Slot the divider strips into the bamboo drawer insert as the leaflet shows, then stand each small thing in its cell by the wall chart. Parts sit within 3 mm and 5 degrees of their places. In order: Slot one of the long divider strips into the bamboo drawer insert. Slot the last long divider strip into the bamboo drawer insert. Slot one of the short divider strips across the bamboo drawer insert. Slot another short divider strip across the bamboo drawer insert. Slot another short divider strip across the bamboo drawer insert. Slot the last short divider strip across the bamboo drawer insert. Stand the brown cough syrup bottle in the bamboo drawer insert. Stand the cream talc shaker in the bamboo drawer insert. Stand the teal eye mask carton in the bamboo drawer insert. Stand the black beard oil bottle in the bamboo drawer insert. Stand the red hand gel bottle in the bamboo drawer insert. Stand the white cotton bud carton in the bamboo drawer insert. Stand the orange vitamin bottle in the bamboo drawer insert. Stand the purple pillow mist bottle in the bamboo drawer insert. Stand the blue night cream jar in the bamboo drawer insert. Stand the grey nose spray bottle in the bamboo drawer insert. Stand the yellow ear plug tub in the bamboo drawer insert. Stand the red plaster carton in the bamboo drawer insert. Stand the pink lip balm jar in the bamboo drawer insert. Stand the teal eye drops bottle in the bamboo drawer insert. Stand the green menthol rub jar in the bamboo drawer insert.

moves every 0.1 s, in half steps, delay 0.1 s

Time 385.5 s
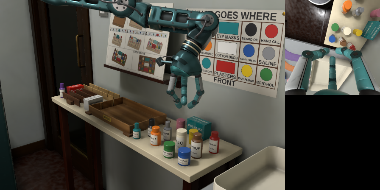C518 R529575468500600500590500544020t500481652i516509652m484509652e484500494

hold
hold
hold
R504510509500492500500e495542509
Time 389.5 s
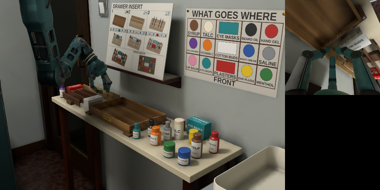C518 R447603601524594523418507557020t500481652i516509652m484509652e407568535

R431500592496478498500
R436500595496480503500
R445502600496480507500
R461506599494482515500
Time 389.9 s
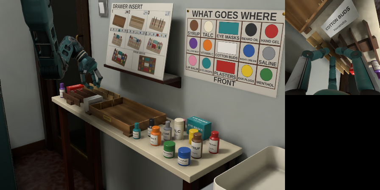C518 R433603621521595523411509544020t500481652i516509652m484509652e404565549

R478510597491484525500
R500512590489488530500
R513512579489492533500
R517510561491496529500
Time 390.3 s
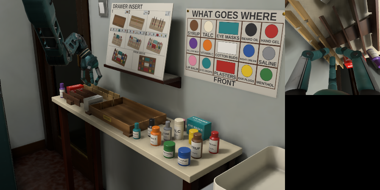C518 R428605640502599517406496534020t500481652i516509652m484509652e406555568

R514506541495498522500
R509502521498498512500
hold
hold
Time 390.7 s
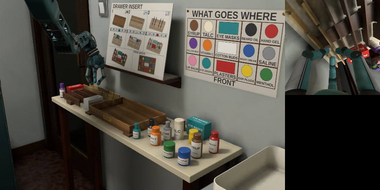C518 R430606648489599513407485533020t500481652i516509652m484509652e411543581

hold
hold
R515508485
R527518474500502500500
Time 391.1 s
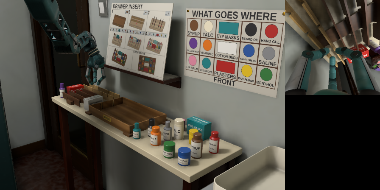C518 R430606648489598513407485533020t500481652i516509652m484509652e412544580

R525532475
R514540487
R506544494
R502536501
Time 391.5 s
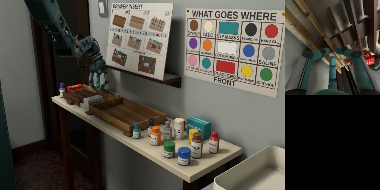C518 R435613643488598513407485534021t500481652i516509652m484509652e413547577

R499520502
hold
hold
Rt500503500i498499500m502499500
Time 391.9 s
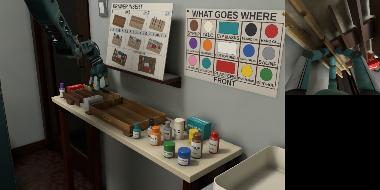C518 R435617644489598513407485534021t500481652i516509652m484509652e414546578

Rt500505500i496498500m504498500
Rt500505500
Rt500505500i496498500m504498500
Rt500505500i496498500m504498500
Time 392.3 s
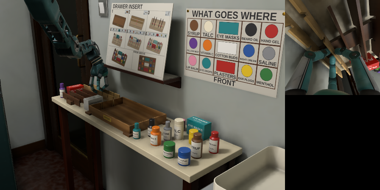C518 R435617644489598513407485534013t500486652i513507652m487507652e414546578

Rt500505500i496498500m504498500
Rt500501500i499500500m504497500
Rt500499500m505497500
Ri500500499m505497499
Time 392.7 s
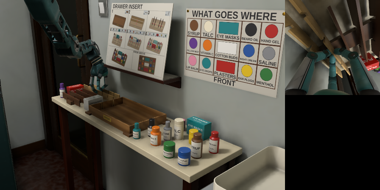C518 R435617643489598513407485534007t500489653i512507653m490506653e414546578

Rt500501499i498499499
Rt500510495i488493493m510494493
Rt500517491i478487486m519489486
Rt500521487i472484479m525486479
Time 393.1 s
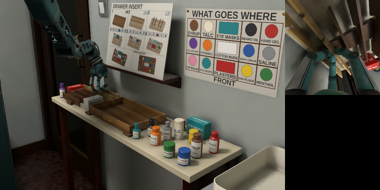C518 R435617643489598513407485534003t500492651i512507653m494504652e414546578

Rt500519488i473484480
Rt500518489
Rm523487481
R500496500
R500482500499500497500
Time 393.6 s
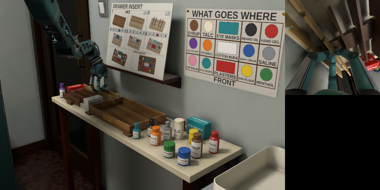C518 R435617643489598513407485534000t500493651i511506652m495503651e414546578

R500468500500502496500
R497464496499502488500
R496468491496502478500
R493468487494502469500
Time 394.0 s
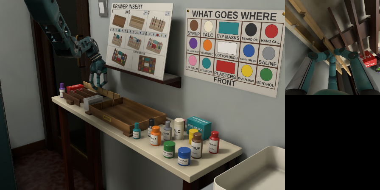C518 R435612643493599513407489535000t500493651i511506652m495503651e412547577

R493466483495504466500
R495464475496502464500
R499462468495502463500
R502458454496500464500
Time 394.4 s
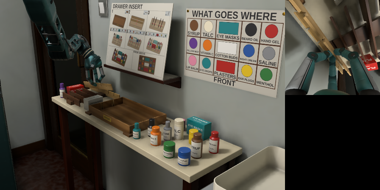C518 R434605640516598510408512536000t500493651i511506652m495503651e406550574

R507456440498496470500
R514458422499492477500
R522462407499490486500
R529470398501490494500
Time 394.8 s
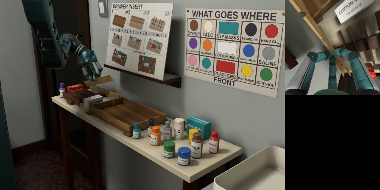C518 R436596628537592510412532534000t500493651i511506652m495503651e402558563

R537476395502488501500
R543486396505488507500
R549494399505490512500
R555506405509494514500
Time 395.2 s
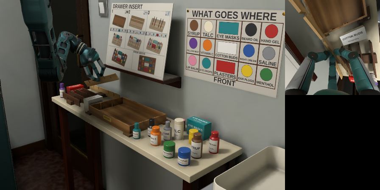C518 R444590607536592515409531527000t500494651i511506652m495503651e404567541

R562516413510496515500
R572528420511500517500
R579534428511504517500
R583536437512508515500
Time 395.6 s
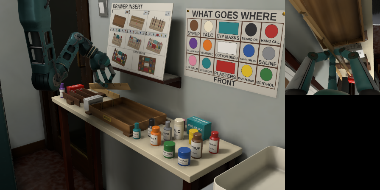C518 R457593588525594523405518526000t500494651i511506652m495503651e405570523

R587534442510508515500
R587532446509506514500
R582528453508504511500
R561528466505502507500
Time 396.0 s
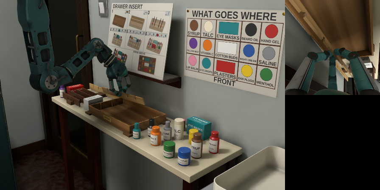C518 R474600576514595529405505531000t500494651i511506652m495503651e405570521

R536526478503502504500
R516518491
hold
hold
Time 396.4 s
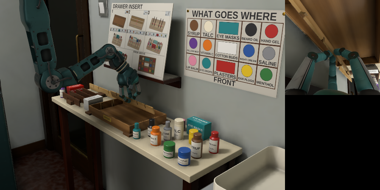C518 R483606571511594532405500532000t500494651i511506652m495503651e408570522

hold
hold
hold
hold
R494508499503502499500t500514492i478487485m519489486
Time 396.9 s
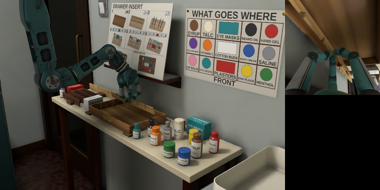C518 R483606571511594532405500532000t500494651i511506652m495503651e407570522

R489518499503504499500t500511494i481489488m516491489
R492520498t500510495i483490490m514492491
R498514499t500508496i485491491m512493492
Ri486492492m511494493
